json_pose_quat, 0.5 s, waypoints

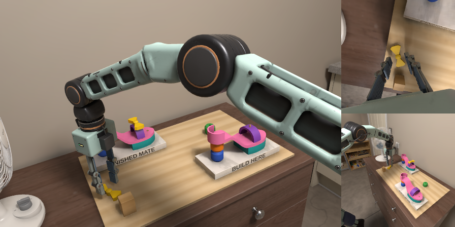R 493 488 935, 0 0 -100, 78 -63 0, 42. Base. Camera -127 327 1444, 89 -5 -46, -10 -99 -8
{"arm": {"position": [0.493, 0.488, 0.935], "rotation": [0.002, -0.902, -0.431, 0.000], "gripper": 0.042}, "base": [0.000, 0.000, 0.000]}

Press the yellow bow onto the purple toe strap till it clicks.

{"arm": {"position": [0.494, 0.489, 0.912], "rotation": [0.002, -0.902, -0.431, -0.001]}}
